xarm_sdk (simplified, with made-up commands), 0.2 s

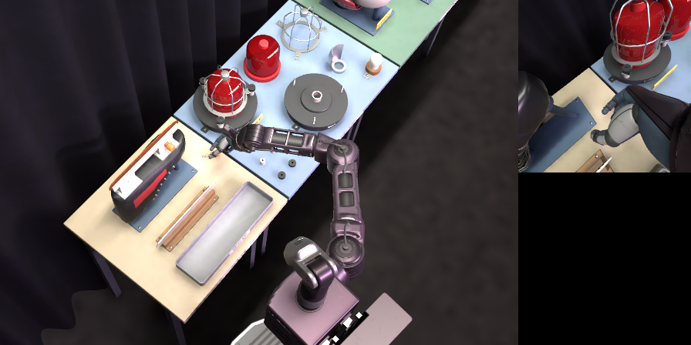R 625 -203 126, 24 75 -62, 62 -61 -50, 19, tips 13 17 104, 12 62 105, 5 36 62, -9 33 55, -18 33 49. Base. Camera -134 424 1922, 30 -34 -89, -69 -72 4
arm.set_servo_cartesian([624.9, -203.3, 125.7, -141.3, -37.5, 19.1])
arm.set_gripper_position(202)
arm.move_thumb(12.5, 17.4, 104.3)
arm.move_index(12.4, 61.8, 105.2)
arm.move_middle(5.5, 36.3, 62.1)
arm.move_ring(-8.6, 33.4, 55.1)
arm.move_little(-17.7, 33.4, 49.4)
base.move(0.0, 0.0, 0.0)

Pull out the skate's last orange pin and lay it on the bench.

arm.set_servo_cartesian([613.8, -187.5, 151.4, -132.1, -34.3, 7.2])
arm.set_gripper_position(200)
arm.move_thumb(12.4, 17.5, 104.3)
arm.move_index(12.2, 61.6, 105.2)
arm.move_middle(5.4, 36.4, 62.3)
arm.move_little(-17.9, 32.4, 50.3)
base.move(-0.1, 0.0, 0.0)
